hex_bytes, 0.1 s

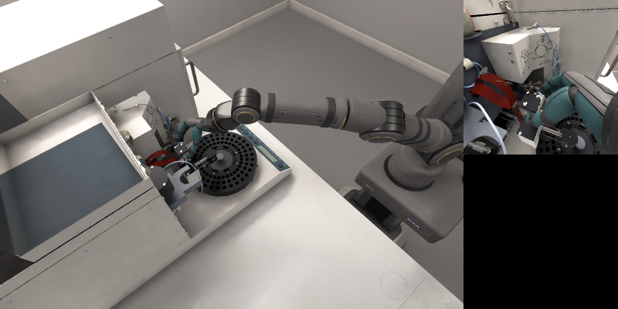R -169 543 402, -53 70 -47, -60 9 80, 41, tips 10 11 105, 17 64 105, 2 65 106. Camera 818, -6 82 57, 100 7 0

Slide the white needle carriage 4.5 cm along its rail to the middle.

7FC8017E480080080074180B7EA7FF8008167FF800800800
